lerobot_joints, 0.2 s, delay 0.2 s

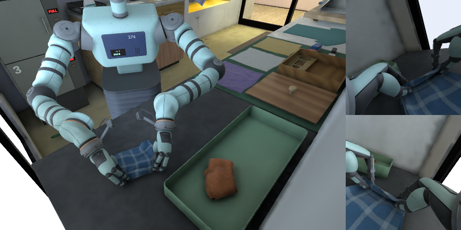R joints 71 34 -41 73 64 -49 51, 723 -46 798, 13 47 -87, 95 18 24, 0, tips 13 30 105, 18 42 105, 4 42 105. L joints 78 40 -61 87 41 -63 109, 705 47 798, 29 -39 -87, -95 -18 -24, 0, tips 12 -29 105, 17 -42 105, 4 -41 105. Torso joints 126. Base. Camera 1064 33 1310, -75 15 -65, 21 98 -1
{"right_j1.pos": 71.0, "right_j2.pos": 34.2, "right_j3.pos": -40.9, "right_j4.pos": 72.9, "right_j5.pos": 63.9, "right_j6.pos": -49.0, "right_j7.pos": 51.2, "right_grip.pos": 0, "right_thumb_x.pos": 12.9, "right_thumb_y.pos": 29.8, "right_thumb_z.pos": 105.1, "right_index_x.pos": 17.8, "right_index_y.pos": 41.9, "right_index_z.pos": 105.4, "right_middle_x.pos": 3.9, "right_middle_y.pos": 42.5, "right_middle_z.pos": 105.3, "left_j1.pos": 77.8, "left_j2.pos": 40.5, "left_j3.pos": -60.5, "left_j4.pos": 86.5, "left_j5.pos": 40.9, "left_j6.pos": -62.7, "left_j7.pos": 108.7, "left_grip.pos": 0, "left_thumb_x.pos": 12.4, "left_thumb_y.pos": -29.0, "left_thumb_z.pos": 105.0, "left_index_x.pos": 17.1, "left_index_y.pos": -41.7, "left_index_z.pos": 105.3, "left_middle_x.pos": 3.7, "left_middle_y.pos": -41.5, "left_middle_z.pos": 105.1, "t1.pos": 126.4, "forward.pos": 0.0, "left.pos": 0.0, "turn_left.pos": 0.0}

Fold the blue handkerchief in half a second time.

{"right_j1.pos": 70.9, "right_j2.pos": 34.2, "right_j3.pos": -40.8, "right_j4.pos": 73.0, "right_j5.pos": 63.7, "right_j6.pos": -49.0, "right_j7.pos": 51.4, "right_grip.pos": 6, "right_thumb_x.pos": 12.6, "right_thumb_y.pos": 26.0, "right_thumb_z.pos": 103.9, "right_index_x.pos": 17.9, "right_index_y.pos": 50.6, "right_index_z.pos": 106.0, "right_middle_x.pos": 2.9, "right_middle_y.pos": 51.4, "right_middle_z.pos": 105.1, "left_j1.pos": 77.8, "left_j2.pos": 40.5, "left_j3.pos": -60.5, "left_j4.pos": 86.6, "left_j5.pos": 40.8, "left_j6.pos": -62.7, "left_j7.pos": 108.7, "left_grip.pos": 3, "left_thumb_x.pos": 12.7, "left_thumb_y.pos": -26.6, "left_thumb_z.pos": 103.6, "left_index_x.pos": 18.3, "left_index_y.pos": -49.2, "left_index_z.pos": 105.4, "left_middle_x.pos": 3.6, "left_middle_y.pos": -49.9, "left_middle_z.pos": 105.4, "t1.pos": 126.3, "forward.pos": -0.1, "left.pos": 0.1, "turn_left.pos": 0.0}
